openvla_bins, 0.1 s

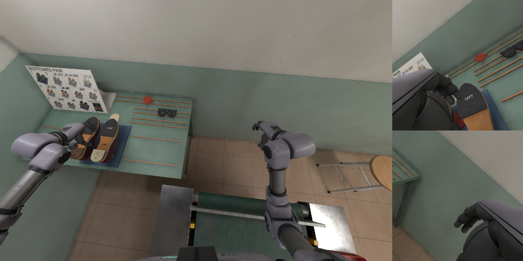R 299 30 635, 0 39 92, -4 -92 39, 71, tips 15 4 125, 24 89 125, 5 89 125, -11 40 66, -27 38 59. L -520 32 650, 0 39 92, 6 92 -39, 59, tips 15 -10 124, 24 -84 125, 5 -84 125, -11 -40 66, -27 -38 59. Base. Camera 1652, 0 -39 -92

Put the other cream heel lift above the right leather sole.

128 128 128 128 128 128 187 128 128 128 128 128 128 128 128 128 128 128 128 128 128 128 128 128 128 128 128 128 157 128 128 128 128 128 128 128 128 128 128 128 128 128 128 128 130 150 122
